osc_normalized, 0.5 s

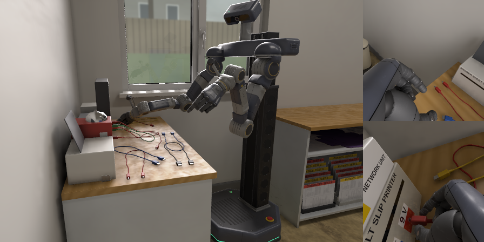R 667 -442 795, 82 -22 -52, -33 -93 -13, 5, tips 13 35 123, 15 66 126, 7 43 68, -10 41 59, -21 40 54. L 526 266 996, 56 -46 -68, -64 -77 -1, 19, tips 15 -23 124, 15 -71 125, 6 -43 74, -10 -40 66, -22 -39 59. Base. Camera 1008 1091 1175, -46 -86 -23, -88 47 0

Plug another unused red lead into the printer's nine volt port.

[-0.017, -0.004, -0.008, -0.054, -0.016, 0.042, 0.86, 0.004, 0.007, 0.004, 0.004, -0.016, 0.001, -0.002, 0.001, 0.025, 0.001, 0.000, 0.007, -0.003, -0.001, 0.016, 0.000, 0.000, 0.000, 0.000, 0.000, 0.000, 0.60, 0.000, 0.000, 0.000, 0.000, 0.000, 0.000, 0.000, 0.000, 0.000, 0.000, 0.000, 0.000, 0.000, 0.000, 0.000, 0.000, 0.000, 0.000]
